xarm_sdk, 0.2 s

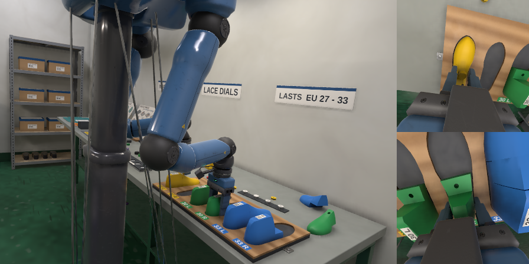R 230 -168 32, -1 0 -100, -3 -100 0, 51. L 273 120 81, 15 -1 -99, 0 -100 1, 28. Base. Camera -384 -830 436, 59 79 -15, 80 -59 9
right.set_servo_cartesian([229.8, -168.0, 32.1, -179.8, 0.3, -1.9])
right.set_gripper_position(461)
left.set_servo_cartesian([273.3, 120.0, 81.3, 179.4, -8.4, -0.1])
left.set_gripper_position(255)
base.move(0.0, 0.0, 0.0)

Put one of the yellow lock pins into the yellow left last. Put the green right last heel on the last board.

right.set_servo_cartesian([228.9, -168.2, 30.0, -179.5, 0.4, -2.0])
right.set_gripper_position(597)
left.set_servo_cartesian([273.2, 119.6, 81.8, 179.4, -8.4, -0.1])
base.move(0.0, -0.1, 0.0)
